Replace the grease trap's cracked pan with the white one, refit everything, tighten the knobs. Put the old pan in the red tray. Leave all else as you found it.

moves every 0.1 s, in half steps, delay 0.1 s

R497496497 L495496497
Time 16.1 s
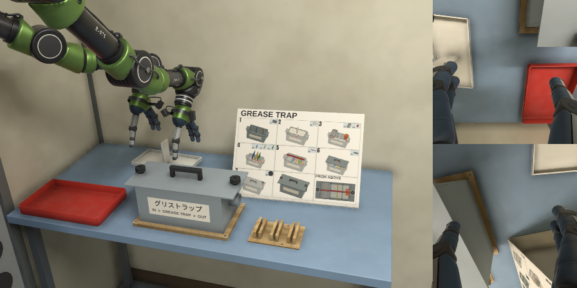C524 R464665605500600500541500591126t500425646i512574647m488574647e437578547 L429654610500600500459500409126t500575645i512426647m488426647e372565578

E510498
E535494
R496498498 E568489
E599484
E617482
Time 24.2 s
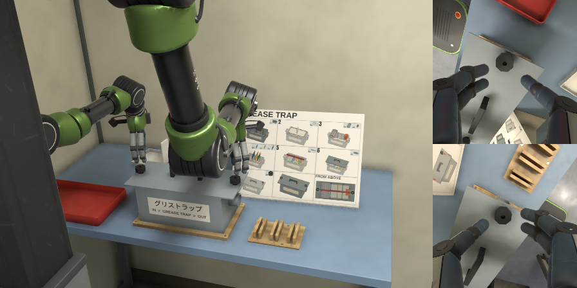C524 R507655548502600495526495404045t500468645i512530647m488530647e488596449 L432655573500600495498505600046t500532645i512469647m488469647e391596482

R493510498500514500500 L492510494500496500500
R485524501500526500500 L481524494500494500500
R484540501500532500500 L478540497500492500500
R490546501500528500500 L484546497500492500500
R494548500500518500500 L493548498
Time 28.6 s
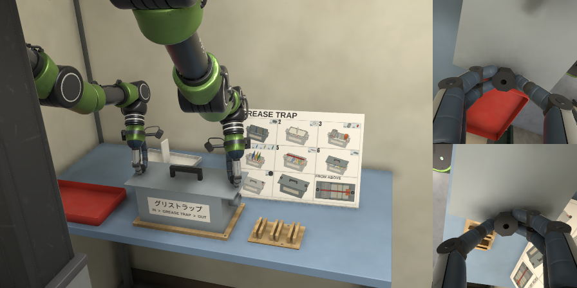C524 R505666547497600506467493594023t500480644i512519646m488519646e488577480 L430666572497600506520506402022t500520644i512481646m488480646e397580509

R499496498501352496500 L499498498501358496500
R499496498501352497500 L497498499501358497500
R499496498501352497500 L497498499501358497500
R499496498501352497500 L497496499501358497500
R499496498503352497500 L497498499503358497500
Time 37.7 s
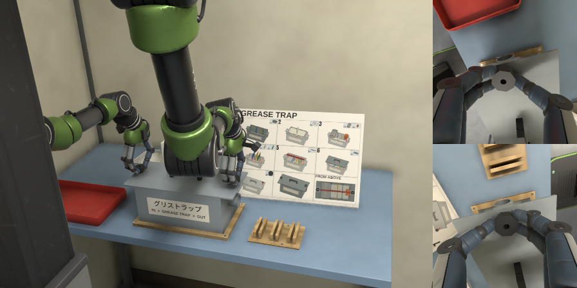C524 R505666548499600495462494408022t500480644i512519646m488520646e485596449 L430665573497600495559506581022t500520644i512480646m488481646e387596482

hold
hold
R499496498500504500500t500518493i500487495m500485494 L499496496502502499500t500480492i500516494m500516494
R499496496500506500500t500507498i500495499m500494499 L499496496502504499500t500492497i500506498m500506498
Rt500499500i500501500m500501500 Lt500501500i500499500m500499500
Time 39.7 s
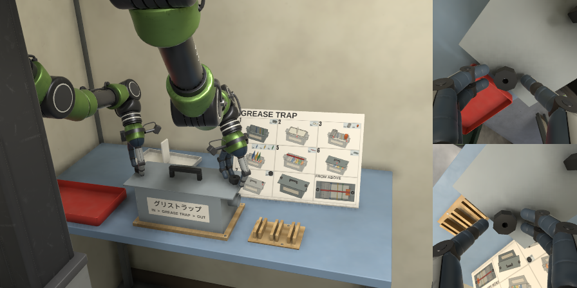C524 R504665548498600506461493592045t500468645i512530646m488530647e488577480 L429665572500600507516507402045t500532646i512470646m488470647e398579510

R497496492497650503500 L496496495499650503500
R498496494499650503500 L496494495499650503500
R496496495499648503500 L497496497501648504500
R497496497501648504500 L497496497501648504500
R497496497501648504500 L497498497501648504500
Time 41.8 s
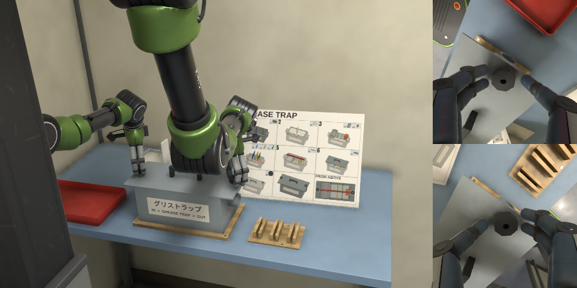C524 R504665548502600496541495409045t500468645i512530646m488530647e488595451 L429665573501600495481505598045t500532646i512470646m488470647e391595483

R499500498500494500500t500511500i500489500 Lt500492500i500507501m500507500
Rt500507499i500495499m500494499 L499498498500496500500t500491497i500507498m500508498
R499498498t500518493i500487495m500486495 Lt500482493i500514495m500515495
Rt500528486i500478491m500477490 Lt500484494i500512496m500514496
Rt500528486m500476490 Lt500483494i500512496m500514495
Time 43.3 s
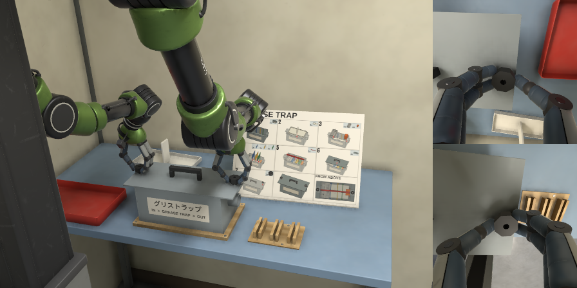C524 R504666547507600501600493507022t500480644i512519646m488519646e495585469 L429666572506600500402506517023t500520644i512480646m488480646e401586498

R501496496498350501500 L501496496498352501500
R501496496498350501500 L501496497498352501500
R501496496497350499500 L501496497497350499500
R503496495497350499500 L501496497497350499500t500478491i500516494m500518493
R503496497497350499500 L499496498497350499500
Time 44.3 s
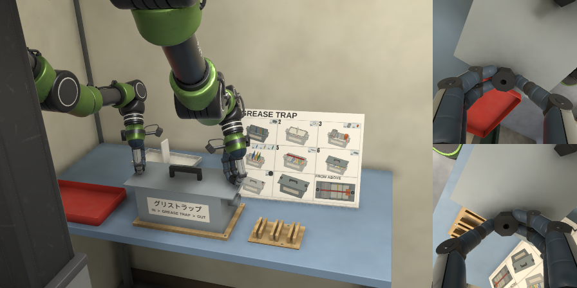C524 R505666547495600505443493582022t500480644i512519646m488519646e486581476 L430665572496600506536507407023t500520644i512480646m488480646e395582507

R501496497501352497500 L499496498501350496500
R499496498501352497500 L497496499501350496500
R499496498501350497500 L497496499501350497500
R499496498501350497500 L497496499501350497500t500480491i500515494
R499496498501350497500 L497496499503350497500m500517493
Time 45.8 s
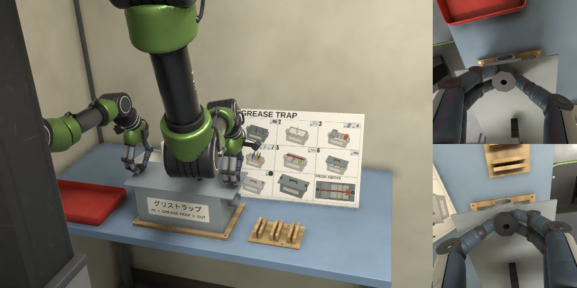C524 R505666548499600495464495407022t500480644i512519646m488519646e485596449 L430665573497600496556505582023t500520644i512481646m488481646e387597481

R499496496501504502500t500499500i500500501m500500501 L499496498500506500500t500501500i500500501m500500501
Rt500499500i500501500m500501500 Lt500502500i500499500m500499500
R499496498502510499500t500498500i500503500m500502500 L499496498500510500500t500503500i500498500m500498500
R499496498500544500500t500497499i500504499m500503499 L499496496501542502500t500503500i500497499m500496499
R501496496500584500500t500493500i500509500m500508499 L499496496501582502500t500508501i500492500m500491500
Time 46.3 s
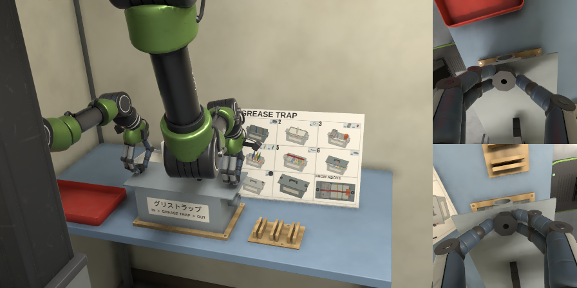C524 R505665548498600495460495408028t500477644i512521646m488522647e485596449 L430665572497600496560505579028t500524644i512478646m488478647e387596481

R501496496500618500500t500491501i500509500m500508500 L499496496500618500500t500507501i500491500m500490500
R501498497499636498500t500494501 L501498497499636498500i500493501m500494501
R502496499499646498500i500503501 L502498499499646498500m500497500
R502498499499648498500 L504496499499648498500
R501496497499650498500 L501496497499650498500
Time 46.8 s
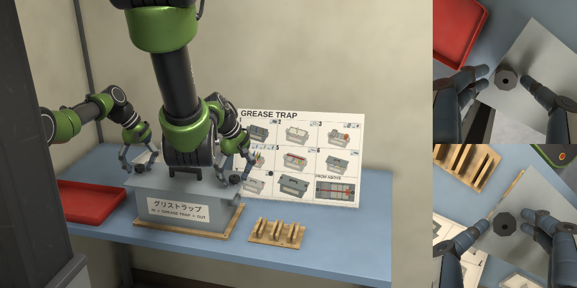C524 R504665547493600499402493480045t500469645i512531647m488530646e483592459 L429665572493600501600507496044t500531645i512469647m488469647e388592491

R501496497499650498500t500500501 L501496496497650499500
R501496496497650499500 L500496494497648499500
R500496494497648499500 L500496494498648501500
R498496494496648501500 L500496494498648501500
R498496494496648501500 L498496494497648503500
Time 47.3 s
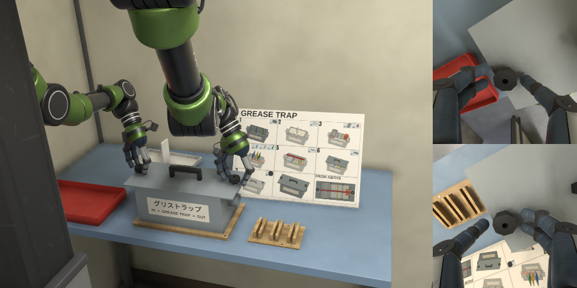C524 R504665547496600506435493575045t500469646i512531647m488530646e486581475 L429665572498600507546507411045t500531645i512469647m488469646e394583506

R498496494496648501500 L498496494497648503500
R497496492496648501500 L498496494497650503500
R497496492499648503500 L496496495499650503500
R497496492499650503500 L496496495499650503500
R496494495501650502500 L496496495499648504500
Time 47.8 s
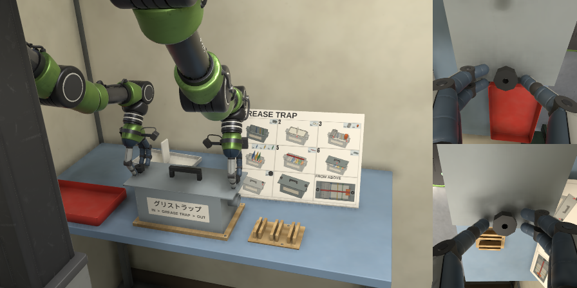C524 R504665547503600506533494594045t500469646i512531647m488530646e492575482 L429665572504600505445506417045t500531645i512469647m488469646e402577510

R497496497501650502500 L497496497501648504500
R497496497501648504500 L497498497501648504500
R497498499501648504500 L497498499501650504500
R497498499501648504500 L497498499501650504500
R497498499501650504500 L497498499503650501500
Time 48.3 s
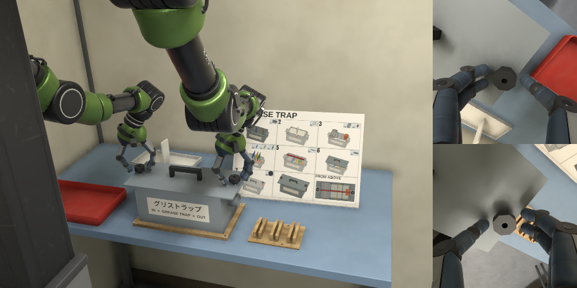C524 R504665547506600500598494517045t500469646i512531647m488530646e495584470 L429665572506600499400506507045t500531645i512469647m488469646e401585499

R497496499503650501500 L497498499503648501500
R497496499503650501500 L497498499503648501500
R498498501503648501500 L498498501503648501500
R498500501504644501500 L498500501504644501500
R499500503504606501500 L499500503504606501500
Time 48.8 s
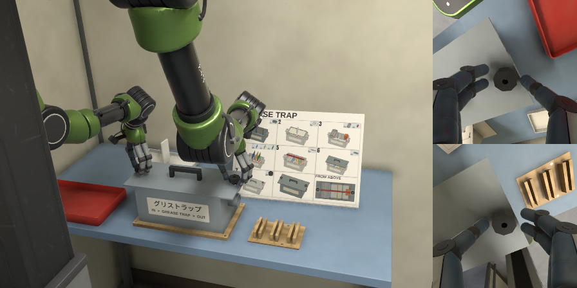C524 R504665547503600494563493423045t500469646i512531647m488530646e490593455 L429665572502600493456507590045t500531645i512469647m488469646e394594485

R499500503504560501500 L499500503506560498500
R498500501504524499500 L501498502504524499500
hold
hold
R499498498
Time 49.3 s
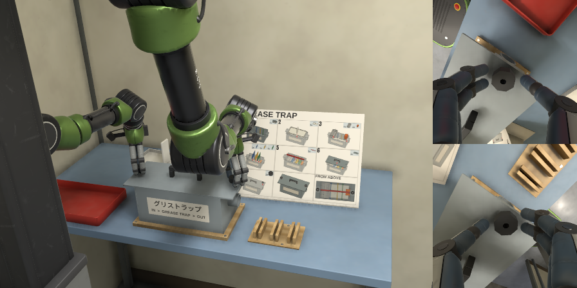C524 R504665548502600495541495409045t500469646i512531647m488530646e488595451 L429665573500600495482505598045t500531645i512469647m488469646e391595483

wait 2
R499498498500496500500t500504500i500496500m500497500 L499500496499496498500t500497500i500504500m500503500
R501498497500494500500t500512500i500488500m500489500 L499500498499494498500t500489500i500512500m500511500
Rt500505499i500496499m500497500 Lt500489500m500512500
Rt500516495i500487497m500487497 Lt500496499i500504499m500503499
Rt500504500i500495500m500495500 Lt500486495i500512496m500511497
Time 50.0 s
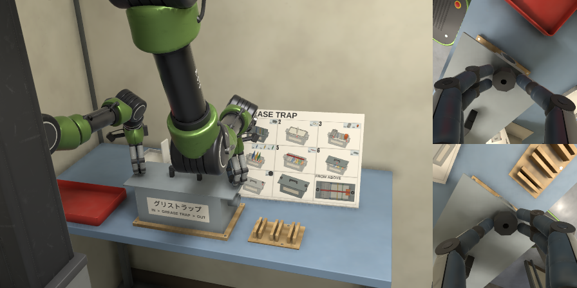C524 R504665548502600496543495410030t500476646i512523647m488524647e489595451 L429665573501600495479505598029t500523645i512478647m488477647e391595483

Rt500498501 Lt500477490i500519493m500517494
Rt500510497i500494498m500493498 Lt500471486i500524490m500523491
R499500496500492500500t500523489i500484493m500483493 L499496496500492500500t500474487i500522491m500520492
R497500497500456500500t500529485i500481491m500479491 L499496496500456500500t500480492i500517494m500515495
R497500497500412500500t500525488i500483493m500482493 L499496496500414500500t500482493i500515495m500513496
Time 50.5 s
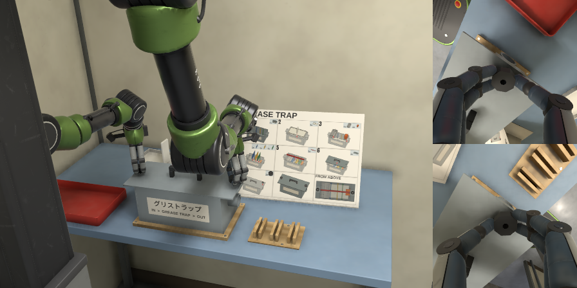C524 R504665548502600496544495410024t500479645i512519646m488520646e489595451 L429665573501600495478505597022t500520644i512480646m488480645e391595483

R498498494500378500500t500526488i500481493m500480493 L498496494500378500500t500480492i500517494m500515495
R498498494500360500500t500527487i500480492m500479492 L498496494501360502500t500481492i500516494m500514495
R498498494501354502500m500478492 L499496496501354502500t500479491i500518493m500516494
R500498494501352502500 L499496496501352502500t500476489i500520492m500518493
R500498494499350503500 L499496496501352502500i500521492m500519493
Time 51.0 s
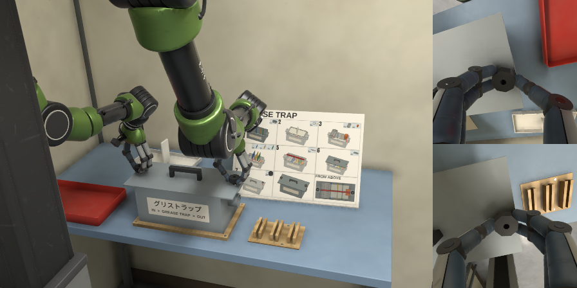C524 R504665548506600499597494477022t500480644i512519645m488520646e494588464 L429665572506600498411506545023t500520644i512480646m488480646e399589494

R500498494499350503500 L499496496498350501500
R501498496498350501500 L499496496498350501500
R503498495498350501500 L501496496498350501500
R503496495497350499500 L501496497498350501500
R503496495497350499500 L501496497497350499500
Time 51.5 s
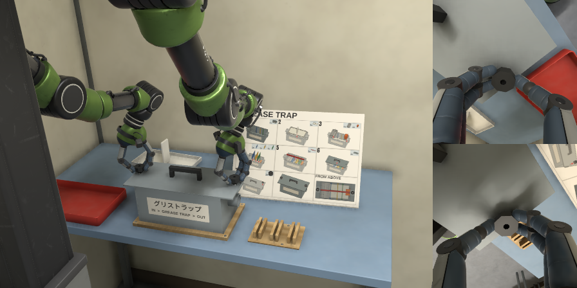C524 R504665547504600506567493574022t500480644i512519645m488520646e494577479 L429665572505600504417506444022t500520644i512480646m488480646e403579508

R503498497497352499500 L501496497497350499500
R503498497497352499500 L501496497497350499500
R503496497497350499500 L499496498499352498500
R501498497499350498500 L499496498499352498500i500519493m500518493
R502498499499350498500t500526488 L499496498499350496500
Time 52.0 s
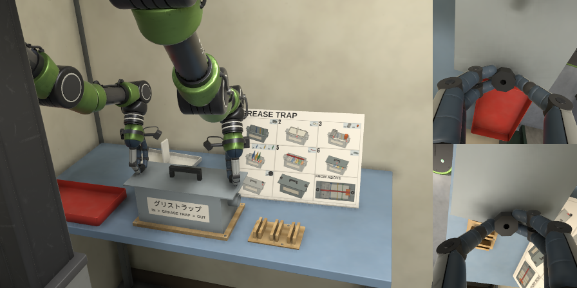C524 R505665547497600506469494595022t500480644i512519646m488520646e488578479 L430665572498600506507506400022t500520644i512480646m488481646e397580509

R502498499501350496500 L500496500501350496500
R502498499501350496500 L500496500501350496500
R500498500501350496500 L498496501501350497500
R500498500501350497500 L498496501501348497500
R500498500501350497500 L497496499501348497500
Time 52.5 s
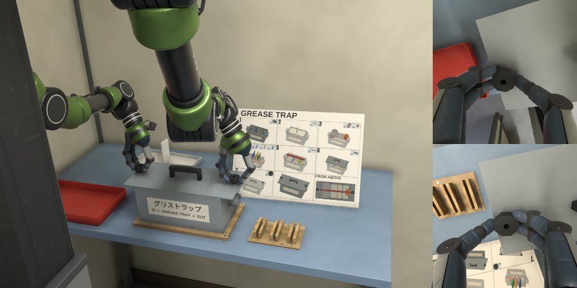C524 R505665547493600501402493520022t500480644i512519645m488520646e484589465 L430665572493600502590507457023t500520644i512480646m488481646e390590497

R497498499504350499500 L497496499503350497500
R497498499504350499500 L496496499503350497500
R497498499504354499500 L495496497503354497500
R497498499506362498500 L495496497503362497500
R497496499506396498500 L497496499506398498500
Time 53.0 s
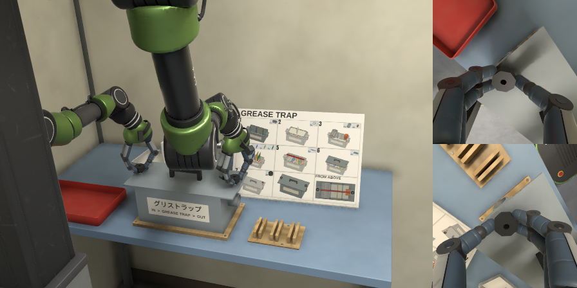C524 R505665548495600494434492425022t500480644i512518645m488520646e484595452 L430665573495600495582507557023t500520644i512480646m488481646e387596484

R497498499506440498500 L497496499506440498500
hold
hold
hold
Lt500477490
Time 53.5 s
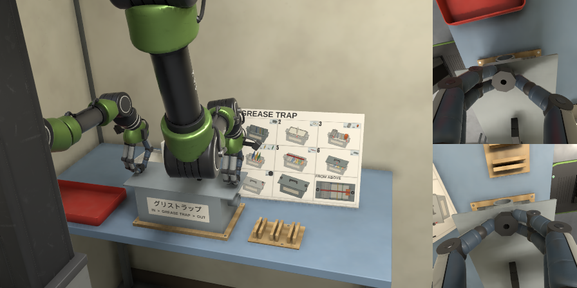C524 R505665548498600495464495407022t500480644i512519645m488520646e485596449 L430665573497600496556505582023t500520644i512480646m488481646e387597481

Rt500516494i500488496m500487496 Lt500486495i500512496m500511496
R499498496500502500500t500503499i500498499m500498499 L499496498500504500500t500498499i500502499m500502499
R499498496500504500500t500499500i500501500m500501500 L499496498500506500500t500501500i500499500m500499500
Rt500498500i500502500m500502500 L499496498t500502500i500498500m500497500
R499498498500518500500t500497500i500504500m500503500 L499496498500518500500t500503500i500497500m500497500
R499498498500556500500t500494500i500508500m500506500 L499496496501554502500t500506500i500493500m500493500
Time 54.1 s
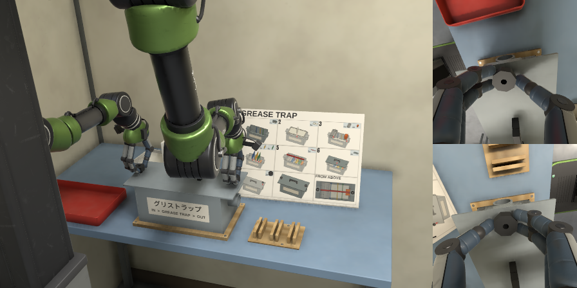C524 R505665548498600495463495407027t500477644i512520646m488522646e485596449 L430665573497600496558505581027t500523644i512478646m488479646e387596481

R501498497500594500500t500491500i500510500m500507500 L499498496501594502500t500508501i500491500m500492501
R501498497500626500500t500494501i500507501 L499498496500626500500t500506501i500493500
R501496497501642497500 L501498497499642498500i500497500
R502496499501650497500 L502498499499650498500i500499500
R502496499501652497500m500501500 L504498499499652498500t500501500
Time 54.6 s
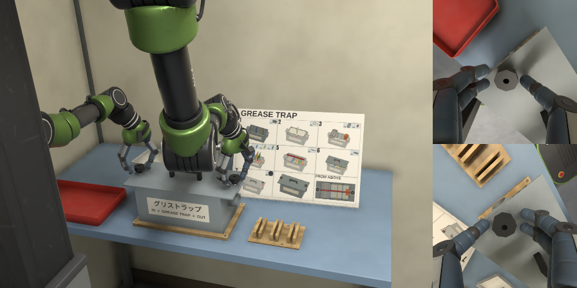C524 R504665547494600497415493447044t500469645i512530646m488529646e483594454 L429665572493600498595507531044t500531645i512470646m488471647e387595487

R502496499499654498500 L501498497499654498500
R501496497497654499500 L501496496497654499500
R501496496497654499500 L500496494497654499500
R500496494496654499500 L500496494496654501500
R500496494496654501500 L498496494497654503500
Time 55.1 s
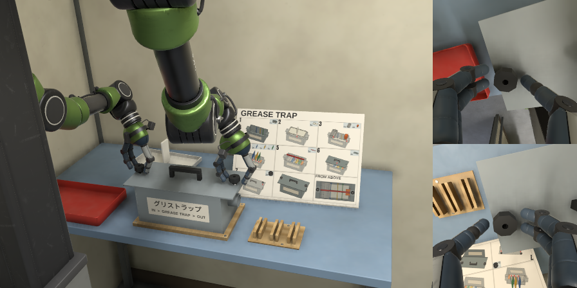C524 R504665548495600504414493550044t500469645i512530647m488530646e484585471 L429665572496600505572507431045t500532645i512470646m488470647e392586502

R498494494496654501500 L498496494497654503500
R497494492499652503500 L498496494497652503500
R497494492499652503500 L496496493499652503500
R496496493499654503500 L496496495499654503500
R496496495499654504500 L496496493499654504500
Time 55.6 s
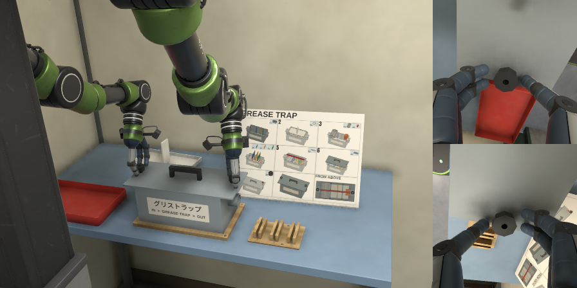C524 R505665547502600506515493599044t500469645i512530647m488530646e492575482 L429665572503600506462507408045t500532645i512470646m488470647e401577510

R497496497499654504500 L497496497501654504500
R497496497499642504500 L497498497501642504500
R497496497499602504500 L495498497501600504500
L495498497501556504500
hold
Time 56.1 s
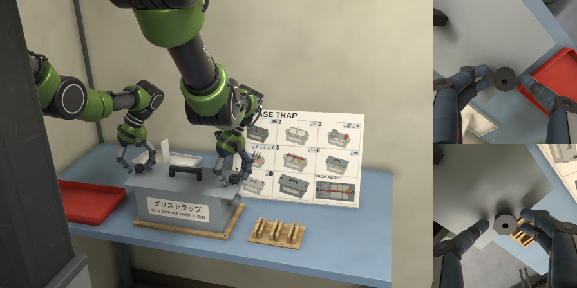C524 R504665547505600502589495545044t500469645i512530647m488530646e495581474 L429665572506600501403506477045t500532645i512470646m488470647e403583503

L497498499501506502500
hold
Ri500499500 L499498498t500499500i500501500m500501500
R499498496502498499500t500509500i500491500m500492500 L499498498500498500500t500491500i500509500m500509500
R499498496502496499500t500512500i500488500m500489500 L499498496502496499500t500488500i500512500m500511500
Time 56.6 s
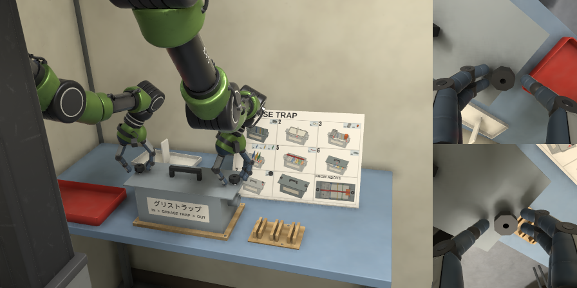C524 R504665547504600502591495541044t500469645i512530647m488530646e495581474 L429665572505600501402505482044t500531645i512470646m488471647e403583502

Rt500505500i500497500m500496500 L499498496502494499500t500491498i500507499m500508499
R497498499500496500500t500509497i500492498m500493499 Lt500498500i500502500m500503500
Rt500519492i500484494m500486495 Lt500495499i500505499m500504499
Rt500518493i500485495m500486496 Lt500485495i500513496m500512496
Rt500518493i500485495m500486495 Lt500477490i500519493m500519493
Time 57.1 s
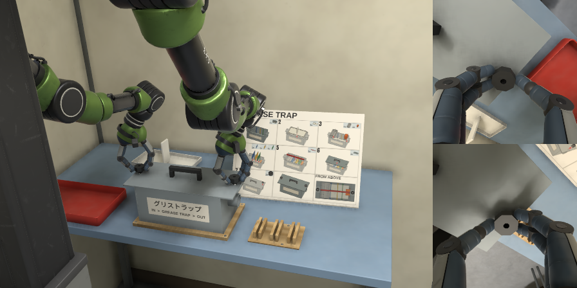C524 R504665547504600502590495543024t500480644i512520646m488521646e495581474 L429665572505600502402505479026t500521645i512478647m488479647e403583502

R499496498t500520491i500483494m500484494 Lt500480491i500518494m500517494
R499496498500472500500i500484494 L499498498500472500500t500482493i500517495m500515495
R501496497502430499500t500521491i500483494 L501498497500428500500i500516495
R501496497502392499500m500484495 L501498496499386498500t500483494
R501496497500368500500t500524490i500480493m500481494 L501498496499362498500i500515495m500514495
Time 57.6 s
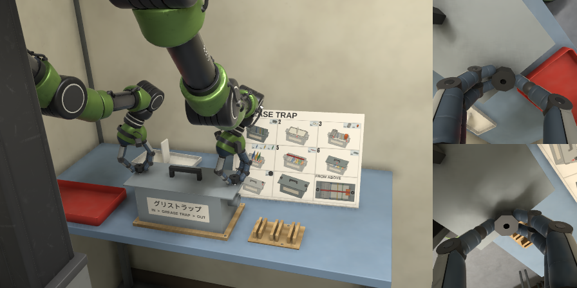C524 R504665547504600505573494568023t500480644i512520646m488520645e495578478 L429665572505600504413506450023t500520644i512479646m488481646e403580506

R501496497497358499500t500526487i500478491m500479492 L501496497499350498500t500481493i500516495m500515495
R501496497497352499500t500529485i500476490m500477490 L501496497498346501500t500479491i500518494m500516494
R501496497497352499500t500528486i500477491m500478491 L501498497497346499500t500477490i500519493m500518493
R501496497499352498500 L501498497499346498500t500478491m500517494
R499496498499352498500t500527487i500478491 L502498499499346498500i500518494m500516494
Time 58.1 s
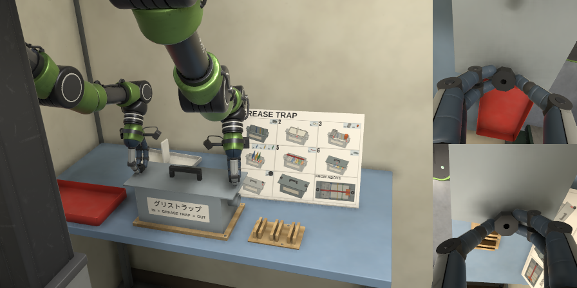C524 R505665547499600506490494599022t500480644i512519646m488520645e491575482 L429665572500600506491506401023t500520644i512480646m488481646e400577511

R499496498499352498500 L500498500499346498500
R499496498499352498500 L500498500499346496500t500479491i500517494
R499496498499352498500 L500498500501344496500
R499496498501350497500 L498496501501344497500
R497496499501350497500t500526488m500479492 L498496501501344497500t500480492m500515495
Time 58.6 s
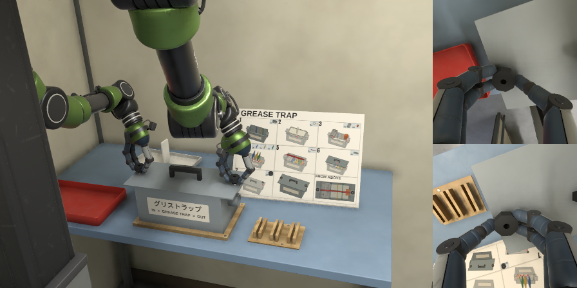C524 R505665547493600502406493532022t500480644i512519646m488520645e484587468 L430665572494600502589506455023t500520644i512480646m488481646e390589498

R497496497501350497500 L498496501503344497500
R497496497503352497500 L498498501503346497500
R497496497503356497500 L496496501504350499500
R497496497503362497500 L496496499504356499500
R499496498504382499500 L498496501504378499500
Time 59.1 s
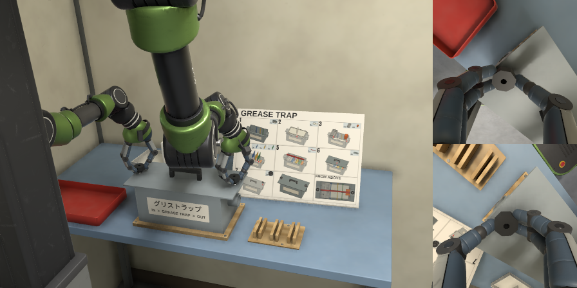C524 R505665548495600496418493443022t500480644i512519646m488520646e483593456 L430665572494600496587507549023t500520645i512480646m488481646e387595486

R499492498504422499500 L497492499506420498500
R499490496 L497488499504460499500
R499490496
Lt500483493i500514495m500513495
R499498498 Lt500481492i500516494m500514494
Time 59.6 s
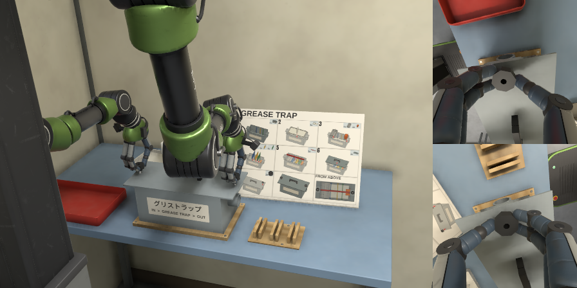C524 R504664548498600496450495413022t500480644i512519646m488520646e484596450 L429663572497600496557505582023t500520644i512480646m488481646e387597481

Lt500485495i500512496m500511496
Lt500486495m500510496
R499498498 Lm500511497
R499492498 L499492498t500485495
R499486498t500525489i500479492 L499486498i500513495m500512496
R494486508 L511486502
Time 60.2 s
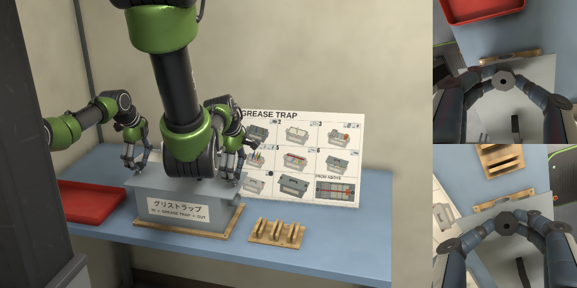C524 R505663548497600496450495413022t500480644i512519646m488520646e484596449 L429663573497600496557505582023t500520644i512479646m488481646e387597481

R489490523 L525490511500504500500i500513496
R480496541 L544498519500510500500
R474504555 L558504527500512500500
R475512553 L557512525500512500500
R481518542 L547516520500510500500
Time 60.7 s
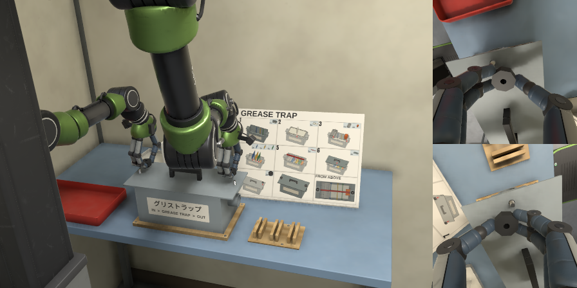C524 R501663556497600495450495413022t500480644i512520646m488520646e484592458 L438663577496600496561506579023t500520645i512479646m488481646e392593488

R487518523 L528518509
R492516509 L513516502
hold
L499504498502500499500
R499500498
